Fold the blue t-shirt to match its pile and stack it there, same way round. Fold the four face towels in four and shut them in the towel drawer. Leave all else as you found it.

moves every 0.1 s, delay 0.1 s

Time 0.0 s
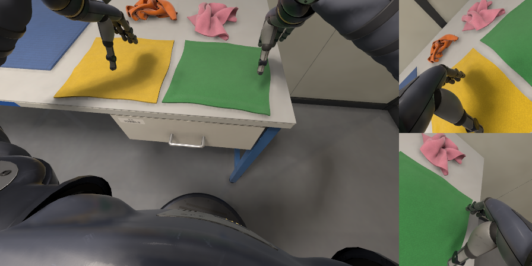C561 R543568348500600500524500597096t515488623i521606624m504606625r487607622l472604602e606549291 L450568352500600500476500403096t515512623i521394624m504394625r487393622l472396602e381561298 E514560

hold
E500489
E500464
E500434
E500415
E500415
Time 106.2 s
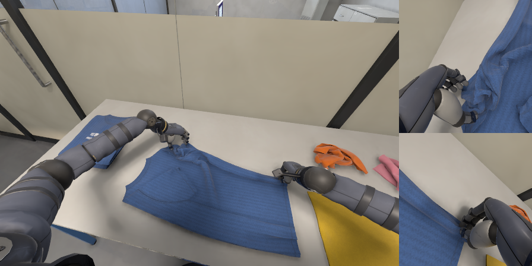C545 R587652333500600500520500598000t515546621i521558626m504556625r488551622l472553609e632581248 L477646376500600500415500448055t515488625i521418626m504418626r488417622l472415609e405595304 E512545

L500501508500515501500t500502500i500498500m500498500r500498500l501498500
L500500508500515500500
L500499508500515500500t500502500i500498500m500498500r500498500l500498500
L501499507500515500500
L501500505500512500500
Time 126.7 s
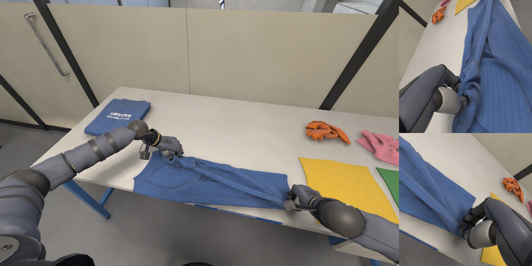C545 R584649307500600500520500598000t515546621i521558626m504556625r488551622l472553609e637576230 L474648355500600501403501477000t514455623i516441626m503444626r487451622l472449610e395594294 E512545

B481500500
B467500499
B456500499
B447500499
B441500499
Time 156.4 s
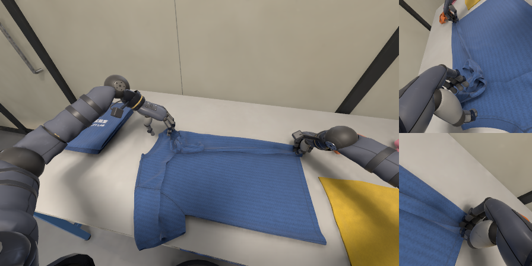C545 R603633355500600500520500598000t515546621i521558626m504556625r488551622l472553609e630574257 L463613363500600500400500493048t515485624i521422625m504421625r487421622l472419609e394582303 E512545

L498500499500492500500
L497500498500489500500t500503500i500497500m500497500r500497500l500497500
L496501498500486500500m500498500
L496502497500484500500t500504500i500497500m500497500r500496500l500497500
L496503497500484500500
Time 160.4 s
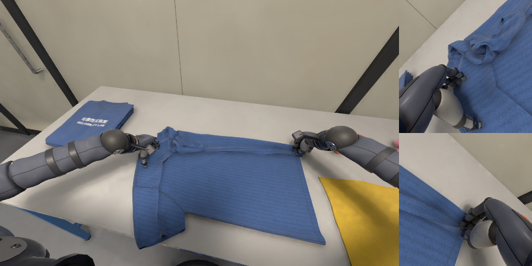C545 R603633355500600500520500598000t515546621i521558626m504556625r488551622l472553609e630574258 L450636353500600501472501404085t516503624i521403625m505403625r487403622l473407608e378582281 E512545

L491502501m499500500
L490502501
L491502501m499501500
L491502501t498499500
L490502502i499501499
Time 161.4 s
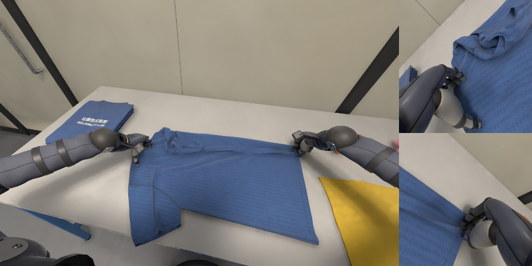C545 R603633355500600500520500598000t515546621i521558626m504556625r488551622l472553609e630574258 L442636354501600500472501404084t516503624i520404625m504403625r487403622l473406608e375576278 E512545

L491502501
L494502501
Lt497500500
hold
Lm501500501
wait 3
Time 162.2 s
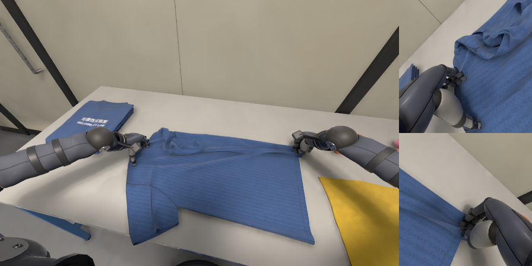C545 R603633355500600500520500598000t515546621i521558626m504556625r488551622l472553609e630574258 L440636355501600501472501404084t515503624i521404625m505404626r487403622l473406607e374574277 E512545

Lm499499500
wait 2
Rm500491496
hold
Rt504523488i499481492
Rl500499500
hold
Rr500499500
R500500499t503518491i496485494m501492496r500500499l500501500 Lt499499500
R499500498t501506498i496492497m501496498r500503500l500504500 L499501500
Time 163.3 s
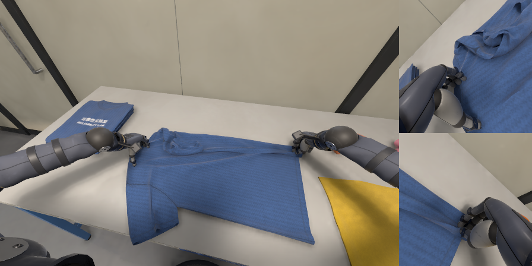C545 R603633355500600500520500598000t515546621i525556625m503556625r488551622l472552609e630574258 L440636355501600501472501404084t514503624i521404625m504404626r487403622l473406607e374574277 E512545

R499500497t500491502i498502499m501503499r500510500l500508500 L499500500m499500500
R499499497t500490503i498501500m500501500r500506500l500506500 L499499500m499500499
R500499497t501483503i498507500m500507500r500508500l500508500
R500499497t500492502i499503501m500502501r500503500l501503500 L500498500
R500500496t500492500i500507500m500507500r500508500l500508500 L501497500t501501500m501500501
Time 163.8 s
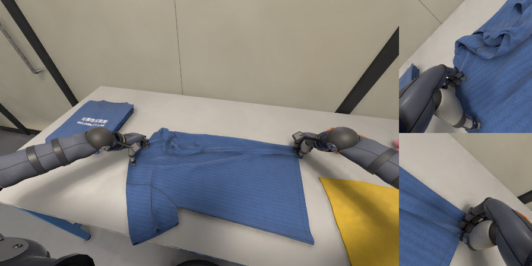C545 R603633354500600500520500598008t515535624i521559625m504559625r488559622l472560609e631574256 L440636354500600500472500404083t514502624i521404625m503404625r487403622l473406607e374574277 E512545

R499499496t500500499i500501500m500501500r500502500l500502500
R499499497t500494500i500507500m500507500r500507500l500508500 L501498500
R499499497t500499500i500501500m500501500r500501500l500501500 L501498499
R499500497t500493501i500507500m500507500r500507500l500507500 L501498499
R499499497t500499500i500501500m500501500r500501500l500501500 L500498500
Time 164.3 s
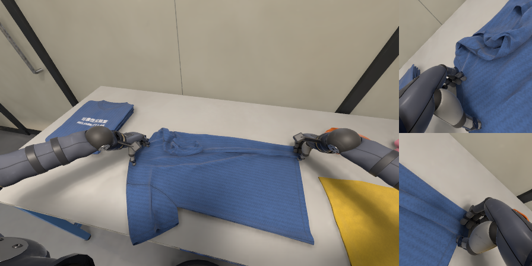C545 R603633352500600500520500598024t515527624i521566626m504566626r488567622l472569609e632573255 L440635354500600500472500404085t515503624i521404625m504404626r487403622l473406607e374574277 E512545

R500499497t500492500i500508500m500507500r500508500l500508500 L500498500
R500499497t500500499i500500499m500500499r500500499l501500500 L500498500t500499500i500503501m500501500l499499500
R498497494t500494500i500506500m500506500r500506500l500506500 L503494501t500497501i500504501m500500499r500503500
R497494490t500499500i500501500m500501500r500501500l500501500 L507490502t500499500i500502500r500501500l500501501
R496493488t500495500i500505500m500505500r500505500l500505500 L509488502t500496500i500504500m500505500r500504500
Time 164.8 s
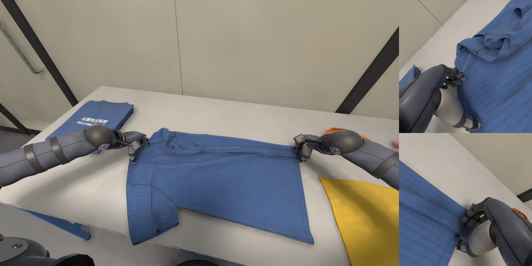C545 R602632350500600500520500598034t515523624i521571625m504571625r488572621l472574609e633573253 L440633354500600500472500404082t515502625i521406626m504404626r487404622l472406607e374574277 E512545

R496492488t500499500i500501500m500501500r500501500l500501500 L508487502t500496499r500504500l500503501
R496492488t500496500i500504500m500504500r500504500l500504500 L508488502i500505500m500505500l500502501
R495492488t500498500i500501500m500501500r500501500l500501500 L508488503t500496500i500504500m500505500r500504500l499502501
R496493488t500497500i500503500m500503500r500503500l500503500 L508488503t500495500i500504500m500505500r500504500l500502500
R496493488 L509487503t500494500i500505500m500505500r500504500l500503500
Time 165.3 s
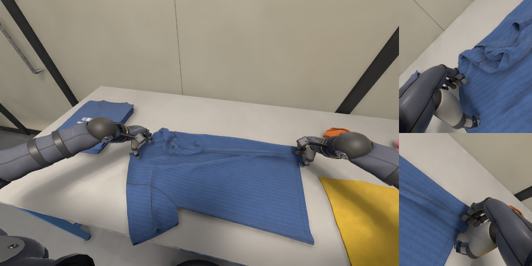C545 R600628343500600500520500598044t515518624i521576625m504576625r488577621l472579610e635571249 L445626356500600500472500404071t515497624i521412626m504410625r488409622l473411609e376575280 E512545

R494494484 L510490503m500505500r500504500l500503500
R492496479 L511494503t500497500i500501500m500501500r500506500l500503500
R490497475 L512497504t501488500i500506500m500504500
R490497474 L513497504t500495500i500504500m500505500l500503500
R490497474 L513497504t500495500m500503500r500503500
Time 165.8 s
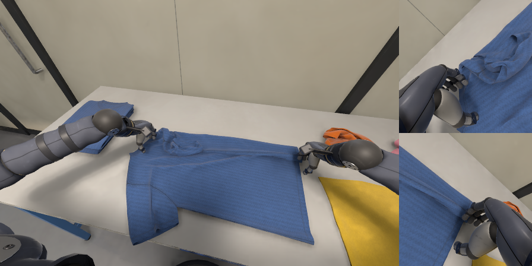C545 R596625333500600500520500598047t515516624i521578625m504578625r488579621l472581610e637569242 L451622358500600500472500404056t515488624i521417626m504416625r488417622l473416610e379579285 E512545

R490498474 L512497504t500501500i500501500r500501500l499500500
R490498475 L512497505t500499500i500502500m500501500r500503500l500501500
R490497475 L512498505t500501500i500501500r500501500l500500499
R490497474 L513498504t500498500i500502500r500504500l500503500
R490497474 L513497504t500490499i500505499m500503499
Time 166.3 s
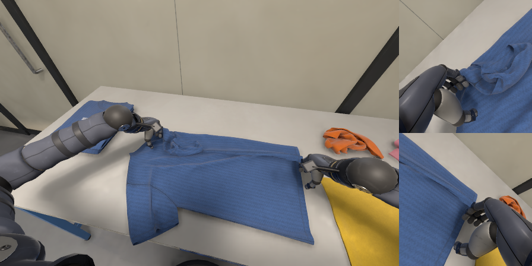C545 R591623319500600500520500598047t515516624i521578625m504578625r488579621l472581610e639567233 L458620360500600500472500404048t515484624i521422626m504420625r488420622l473419609e385583291 E512545

R493498482 L509498503t499500500i500501500m500501500l500502500
L503499501t500501500i499500500m500503500
Li500499500e499496501
Lt500501500
R500500500
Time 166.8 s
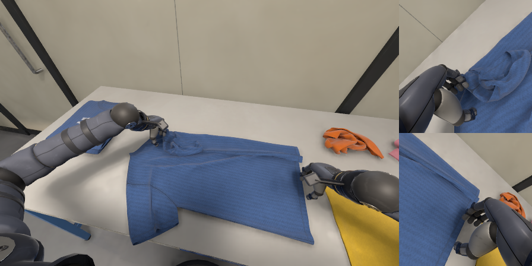C545 R588623311500600500520500598047t515516624i521578625m504578625r488579621l472581610e640565229 L461620361500600500472500404044t515482624i521424625m504423625r488423622l472421609e387585294 E512545

hold
L502500501
L504500503
L507500505500499500500
L509500506500498500500l500501500
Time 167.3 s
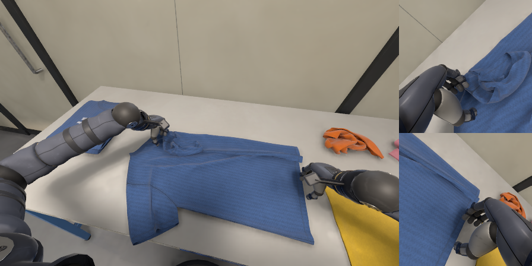C545 R588623311500600500520500598047t515516624i521578625m504578625r488579621l472581610e640565229 L462620362500600500472500404044t515483624i521424625m504424625r488423622l472421609e388585294 E512545

L512501508500498500500
L514502510500497500500t500499500i500501500m500501500r500501499
L516503511500497500500t500496500
L516504511500498500500t500499500r500501500l500501500
L516506510500498500500t500497500i500501500
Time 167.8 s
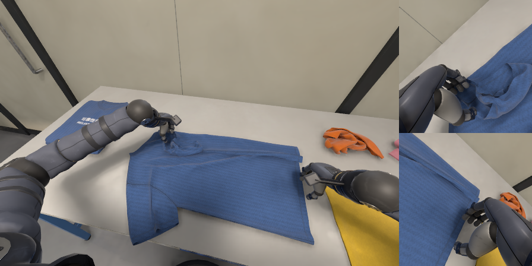C545 R588623311500600500520500598047t515516624i521578625m504578625r488579621l472581610e640565229 L470621367500600500477500403041t515481624i521425625m504425625r488424621l472422609e396588300 E512545

L515507509500497500500t500501500m500501500
L513509508
L512513506t500501500
L509516504
L505518502
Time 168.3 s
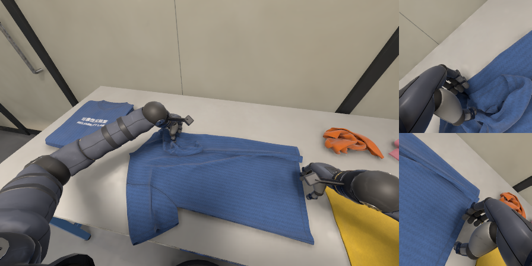C545 R588623311500600500520500598047t515516624i521578625m504578625r488579621l472581610e640565229 L477626372500600500480500402040t515481624i521425625m504426625r488425622l472423609e404593305 E512545

L503517500
L502515500
L501511500500499500500
L500508500
L499505500
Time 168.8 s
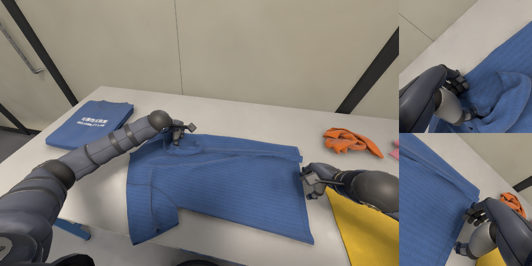C545 R588623311500600500520500598047t515516624i521578625m504578625r488579621l472581610e640565229 L479634372500600500480500402040t515481624i521425625m504426625r488425622l472423609e406596304 E512545

hold
Lm499499501
L500501500
hold
Lt500498500i500502500m500501500r500503500l500503500
Lt500494499r500506500l500506500
Lt501486497i500506499m501504499
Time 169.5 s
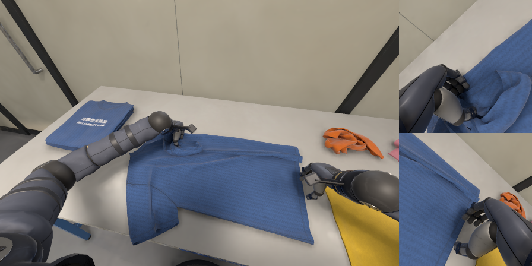C545 R588623311500600500520500598047t515516624i521578625m504578625r488579621l472581610e640565229 L478635372500600500480500402038t515480624i521426625m504427625r488427622l472425609e406597304 E512545

Lt501482496i500509499m501505499r500504500l500504500
Lt501484496i500509498m500505499r500503500l500503500
Lt501489498i500507499m500505500r500504500l500504500
Lt500495500m500505500r500504500l500504500
Lt500498500r500504500l500504500
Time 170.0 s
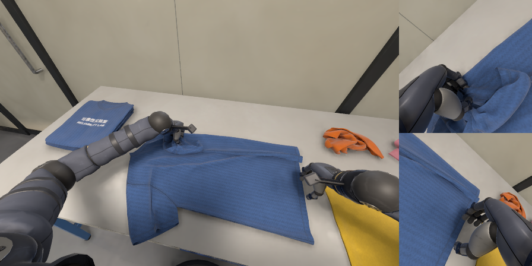C545 R588623311500600500520500598047t515516624i521578625m504578625r488579621l472581610e640565229 L478635372500600500480500402010t517460620i521437623m504433624r488434622l472432609e406597304 E512545

Lt500499500i500502500m500504499r500504500l500504500
Lt500500501m500503500r500504500l500504500
Lt500499500i500502500m500503500
Lt500494498i500504499m500504499r500502500l500502500
Lt500491497i500506499m500505499r500503500l500502500
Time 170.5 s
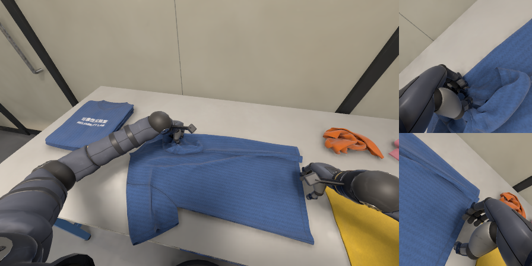C545 R588623311500600500520500598047t515516624i521578625m504578625r488579621l472581610e640565229 L478635372500600500480500402007t516460622i521439624m504437624r488439622l472437609e406597304 E512545

Lt501487495i499508498m500506498
Lt501485494i499509498m500506499l500502500
Lt502482492i499511496m500507498r500502500l500502500
Lt502481491i500513496m500507498r500502500l500502500
Lt503480490i500514495m500508497r500502500l500502500
Lt503479490r500502500l500502500
Li499515494m501508497r500502500l500502500
Lt502478489r500502500l500502500
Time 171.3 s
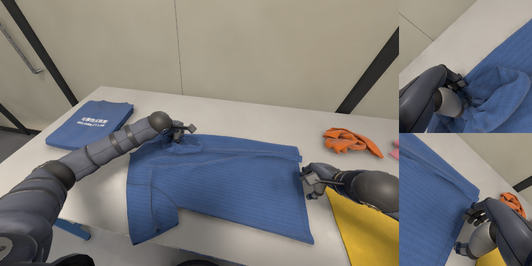C545 R588623311500600500520500598047t515516624i521578625m504578625r488579621l472581610e640565229 L478635372500600500480500402000t516457621i521441625m504442624r488444622l472442609e406597304 E512545

Lm501508497
Li499516494
Lm500508497
L500500500r500501500l500501500
Lm500509497
Lt503477489
L499499499i500517494r500501499
L499497498l501501500
L499496498t503476488m501510496r500502500
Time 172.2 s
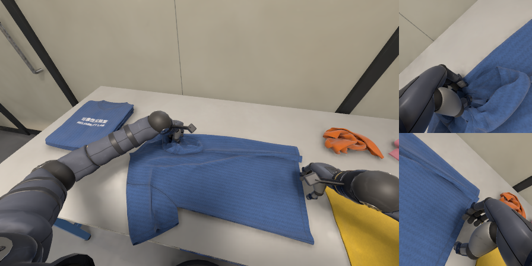C545 R588623311500600500520500598047t515516624i521578625m504578625r488579621l472581610e640565229 L478634372500600500480500402000t516457622i521441625m504443625r488446622l472445609e406596304 E512545

L499495499i498518493l500502500
L499495499
L500494498i499518493
L499492496r500501500
L498490494
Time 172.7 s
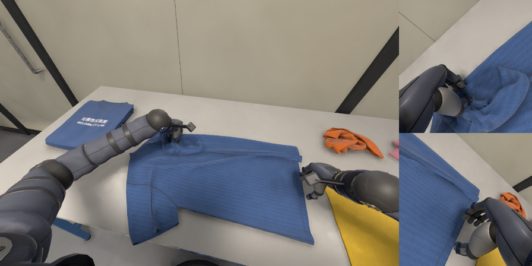C545 R588623311500600500520500598047t515516624i521578625m504578625r488579621l472581610e640565229 L478631371500600500480500402000t516457622i520442625m505443625r488448622l472447609e405596304 E512545

L497489492t502475487
L497488492
L497488492
L497489493
L498493496
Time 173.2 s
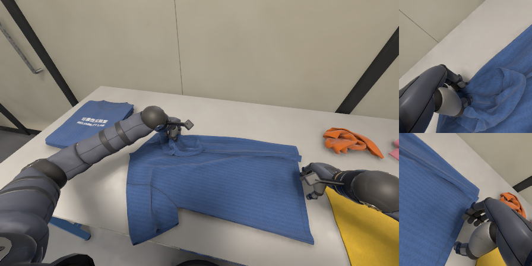C545 R588623311500600500520500598047t515516624i521578625m504578625r488579621l472581610e640565229 L476625367500600500480500402000t517457622i521442626m505443625r488449622l472447609e403594303 E512545

hold
L500500499
hold
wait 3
L500500501
L501500503
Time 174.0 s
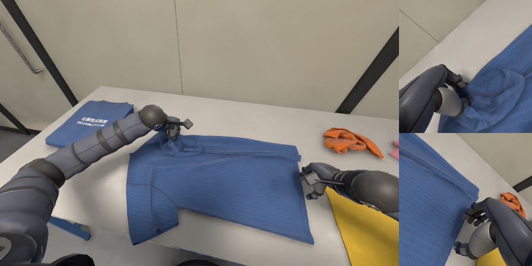C545 R588623311500600500520500598047t515516624i521578625m504578625r488579621l472581610e640565229 L476624366500600500480500402000t517457622i521442626m505443625r488449622l472447609e402593303 E512545

L501500505
L501500507
L502499510e504496505
L503499513
L503500515
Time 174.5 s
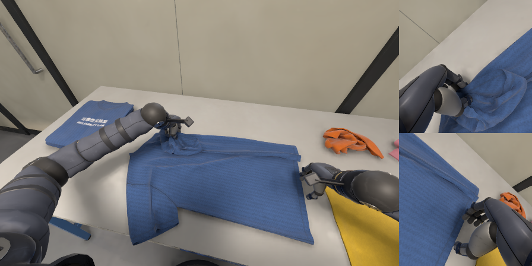C545 R588623311500600500520500598047t515516624i521578625m504578625r488579621l472581610e640565229 L477624369500600500480500402000t517457622i521442626m505443625r488449622l472447609e403593304 E512545

L503500515
L503499516
L502499516
L502500516
L503502516
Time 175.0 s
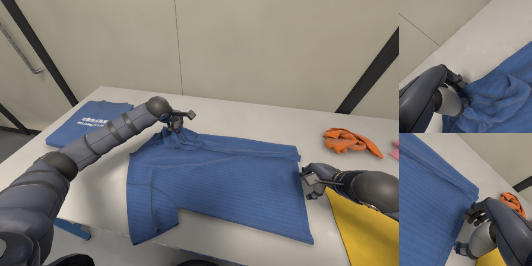C545 R588623311500600500520500598047t515516624i521578625m504578625r488579621l472581610e640565229 L478624378500600499480499402000t517457622i521442626m505443625r488449622l472447609e408592308 E512545

L503503515
L503505514
L502506514
L502507514
L503508514
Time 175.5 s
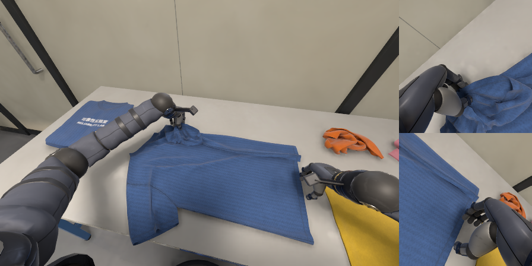C545 R588623311500600500520500598047t515516624i521578625m504578625r488579621l472581610e640565229 L480627386500600499480499402000t517457622i521442626m505443625r488449622l472447609e414592311 E512545

L503509514
L502509512
L502509510
L502508508
L501506505501500500500
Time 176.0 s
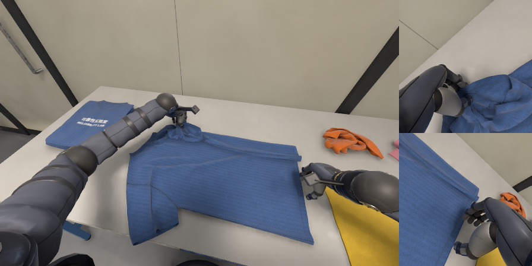C545 R588623311500600500520500598047t515516624i521578625m504578625r488579621l472581610e640565229 L481631393500600499480499402000t517457622i521442626m505443625r488449622l472447609e419593313 E512545

L500504503
L500503502
hold
hold
hold
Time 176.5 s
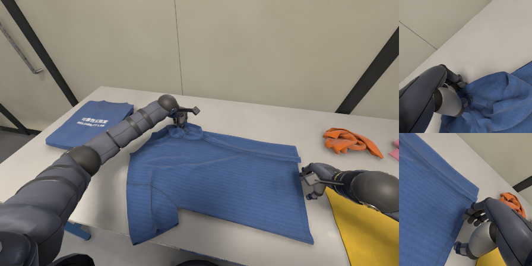C545 R588623311500600500520500598047t515516624i521578625m504578625r488579621l472581610e640565229 L481633395500600500480500402000t517457622i521442626m505443625r488449622l472447609e420593313 E512545

hold
Lt502478489i499516493m500509496r500499500
Lt500490496i500510497m499504498r500497500l500497500
Lt499504501i500501499m499499499r500493500l500494500
Lt498508502i500499500m500497500r500492500l501494500
L500499500t498509502m500497500l500494500
Lm500498500r500498500l500497500
Lt499506501i500497500m500497500r500497500l500496500
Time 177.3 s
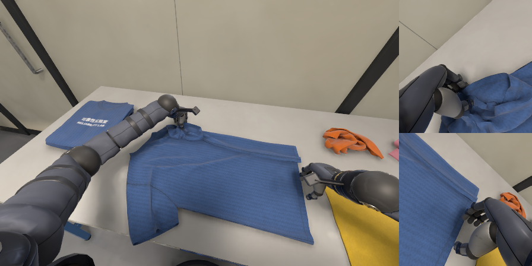C545 R588623311500600500520500598047t515516624i521578625m504578625r488579621l472581610e640565229 L481633395500600500480500402010t515465624i521441625m504441625r488440622l473439609e420593313 E512545

Lt500503500l500497500
Lt500501500
hold
Lt500502500i500497500m500497500r500497500l500497500
hold
Lm500498500
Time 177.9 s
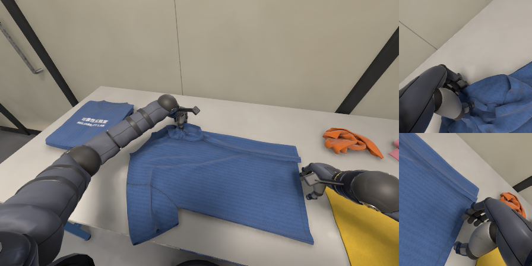C545 R588623311500600500520500598047t515516624i521578625m504578625r488579621l472581610e640565229 L481633395500600500480500402016t515469625i521438625m504437625r488437622l472435609e420593313 E512545

hold
Lt500503500i500497500m500498500r500498500l500497500
hold
Li500498500m500498500r500498500l500498500
hold
Lt500503500i500498500m500497500r500497500l500498500
hold
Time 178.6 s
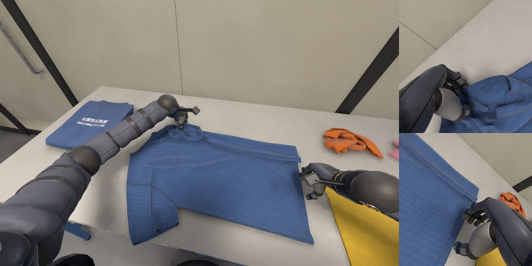C545 R588623311500600500520500598047t515516624i521578625m504578625r488579621l472581610e640565229 L481633395500600500480500402025t515473624i521433625m504433625r488433622l472431609e420593313 E512545

Li500498500l500498500
L500499500
Lt500503500i500497500m500497500r500497500l500497500
hold
Lm500498500
hold
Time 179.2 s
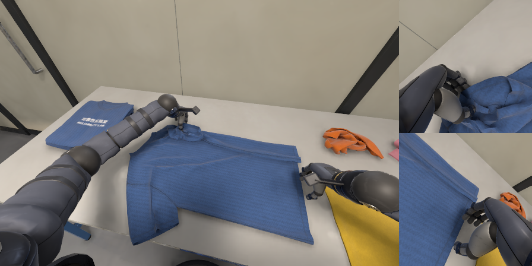C545 R588623311500600500520500598047t515516624i521578625m504578625r488579621l472581610e640565229 L481633395500600500480500402033t514477624i521429625m504429625r488428622l472426609e420593314 E512545

Lt501503500i500497500m500498500r500498500l500497500
hold
Lm500498500
Lt500501500
L499496499t500501500r500499500
L499491498
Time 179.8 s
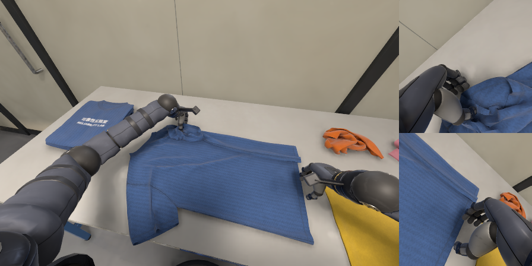C545 R588623311500600500520500598047t515516624i521578625m504578625r488579621l472581610e640565229 L482633395500600500480500402039t515480624i521426625m504426625r487426622l472423609e420593314 E512545

L498487498t500501500m500499500l500499500
L498487498
L498487499t500501500i500499500r500499500
L498487499
L496487497
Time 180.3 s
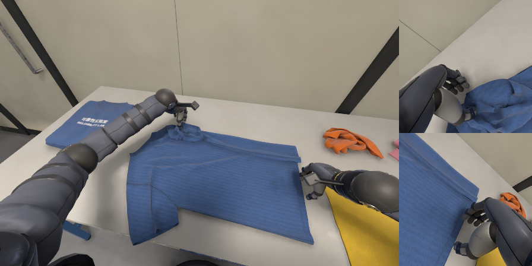C545 R588623311500600500520500598047t515516624i521578625m504578625r488579621l472581610e640565229 L481626394500600500480500402041t515481624i521425625m504425625r487424622l472422609e419591314 E512545

L493488495
L492489493e489493499
L491490493
L491490493
L491489493
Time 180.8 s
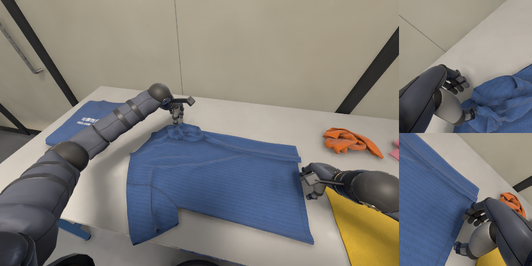C545 R588623311500600500520500598047t515516624i521578625m504578625r488579621l472581610e640565229 L477620391500600500480501402042t515481624i521425625m504425625r487424622l472422609e414588313 E512545

L494492495
L497496498
hold
hold
hold
L502501501
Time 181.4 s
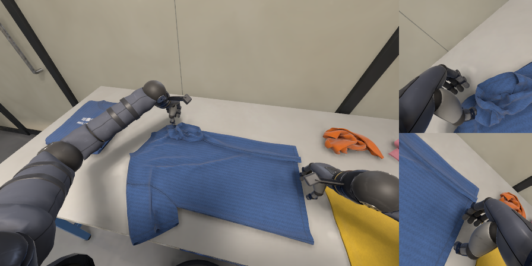C545 R588623311500600500520500598047t515516624i521578625m504578625r488579621l472581610e640565229 L474617389500600500480500402042t515481624i521425625m504425625r487424622l472422609e411587312 E512545

L505501502
L507501504
L509502505
L512503506
L513505507
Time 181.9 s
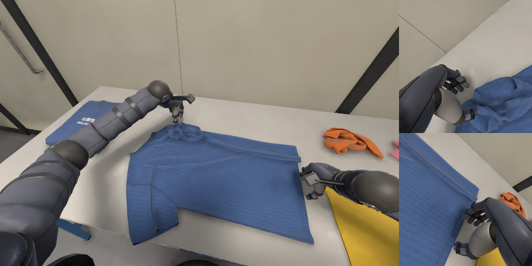C545 R588623311500600500520500598047t515516624i521578625m504578625r488579621l472581610e640565229 L478618391500600500480500402042t515481624i521425625m504425625r487424622l472422609e414588314 E512545

L513507508
L512509507
L510511504
L507514501
L504516500
